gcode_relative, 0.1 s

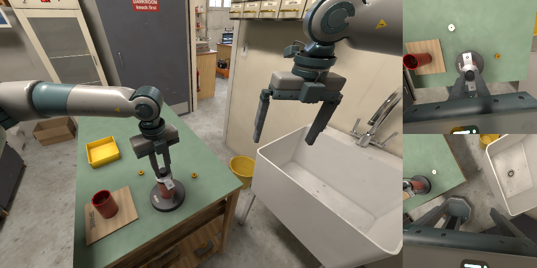R 488 -188 1180, 0 0 -100, 0 -100 0, 128. L 491 165 1010, 1 0 -100, 63 -78 0, 27. Base. Camera 143 6 1441, 80 6 -60, 7 -100 0

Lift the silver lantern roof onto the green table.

T2 G91 G1 X1.9 Y-0.3 Z10.5 A0.0 B0.0 C0.0 S18.7
